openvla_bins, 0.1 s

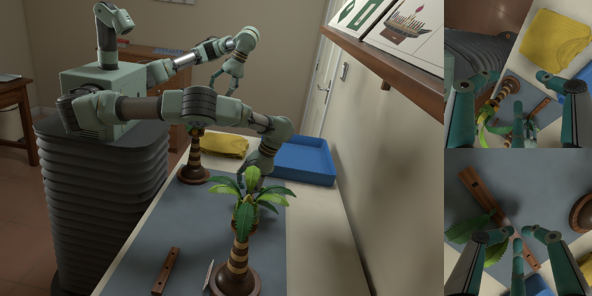R 86 134 1065, -36 80 47, -31 -58 75, 15, tips 0 -16 146, 13 8 146, -14 7 146. L 0 -223 1292, -42 83 36, 61 -4 79, 70, tips 0 43 146, 37 -21 147, -37 -21 146. Base. Camera 648, 10 -90 -43

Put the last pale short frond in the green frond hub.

130 130 129 128 128 128 28 128 128 128 128 128 128 128 128 128 128 128 128 128 128 128 126 128 128 128 128 128 128 128 128 128 128 128 128
